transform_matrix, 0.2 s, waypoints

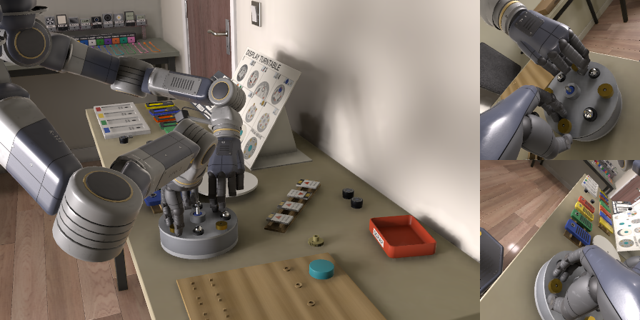R 375 -37 65, 0 0 -100, -17 98 0, 27, tips 15 26 124, 24 68 125, 6 68 126, -10 41 65, -22 39 58. L 475 48 65, 0 0 -100, 22 98 0, 27, tips 15 -26 124, 24 -68 126, 6 -67 125, -10 -40 64, -22 -40 57. Base. Camera 344 -1062 596, 15 92 -36, 99 -17 -2
right matrix: -0.985 -0.174 0.002 0.375 -0.174 0.985 -0.004 -0.037 -0.002 -0.004 -1.000 0.065; gripper: 0.027; thumb: 0.015 0.026 0.124; index: 0.024 0.068 0.125; middle: 0.006 0.068 0.126; ring: -0.010 0.041 0.065; little: -0.022 0.039 0.058
left matrix: -0.976 0.217 0.002 0.475 0.217 0.976 -0.005 0.048 -0.003 -0.004 -1.000 0.065; gripper: 0.027; thumb: 0.015 -0.026 0.124; index: 0.024 -0.068 0.126; middle: 0.006 -0.067 0.125; ring: -0.010 -0.040 0.064; little: -0.022 -0.040 0.057
base: 0.000 0.000 0.000

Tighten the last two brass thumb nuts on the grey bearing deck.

right matrix: -0.984 -0.180 -0.003 0.374 -0.180 0.984 0.002 -0.037 0.003 0.002 -1.000 0.065; ring: -0.010 0.040 0.066; little: -0.021 0.039 0.059
left matrix: -0.976 0.216 0.000 0.475 0.216 0.976 -0.004 0.048 -0.001 -0.004 -1.000 0.064; middle: 0.006 -0.068 0.125; ring: -0.010 -0.040 0.066; little: -0.022 -0.040 0.058
